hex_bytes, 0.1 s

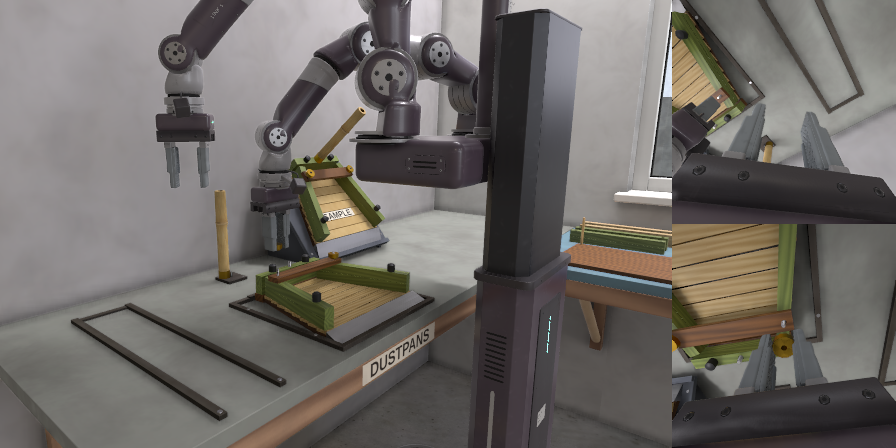R -128 243 977, 0 100 0, -65 0 -76, 24. L -275 99 885, 0 100 1, -100 0 -7, 43. Base. Camera 388, 0 20 98, 100 0 0

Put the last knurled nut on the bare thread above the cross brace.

8047F5840800800800FEC8008008008008008008A9800800800
